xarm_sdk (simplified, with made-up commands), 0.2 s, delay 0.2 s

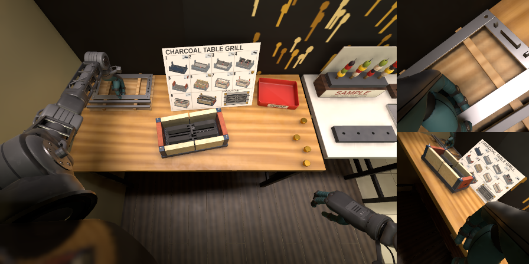R 499 -207 193, 1 0 -100, 18 98 0, 20, tips 15 29 124, 24 65 125, 6 64 125, -10 40 66. L 270 729 29, -36 -41 -84, -55 -63 55, 10, tips 15 -36 123, 24 -61 125, 6 -60 125, -10 -40 64. Base. Head 48 66. Camera 200 44 825, 27 30 -91, 75 -67 0
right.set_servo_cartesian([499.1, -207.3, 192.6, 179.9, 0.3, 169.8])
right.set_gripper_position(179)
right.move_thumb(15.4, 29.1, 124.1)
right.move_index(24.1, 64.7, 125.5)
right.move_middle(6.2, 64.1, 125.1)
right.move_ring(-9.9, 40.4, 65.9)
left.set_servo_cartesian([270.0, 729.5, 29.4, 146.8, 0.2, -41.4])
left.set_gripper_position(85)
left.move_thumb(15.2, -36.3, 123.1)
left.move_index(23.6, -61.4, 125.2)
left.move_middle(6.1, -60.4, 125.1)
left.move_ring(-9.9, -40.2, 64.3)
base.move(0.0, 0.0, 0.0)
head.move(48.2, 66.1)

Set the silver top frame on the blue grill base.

right.set_servo_cartesian([499.3, -207.3, 192.7, 179.9, 0.3, 169.8])
right.set_gripper_position(178)
right.move_thumb(15.6, 28.9, 124.5)
right.move_middle(5.5, 64.2, 125.0)
right.move_ring(-9.9, 40.4, 65.8)
left.set_servo_cartesian([270.2, 729.8, 38.1, 149.4, 0.2, -41.4])
left.set_gripper_position(0)
left.move_thumb(17.0, -51.3, 118.0)
left.move_index(22.6, -51.3, 122.3)
left.move_middle(6.0, -51.0, 121.0)
left.move_ring(-9.9, -40.2, 60.4)
base.move(0.1, -0.2, 0.0)
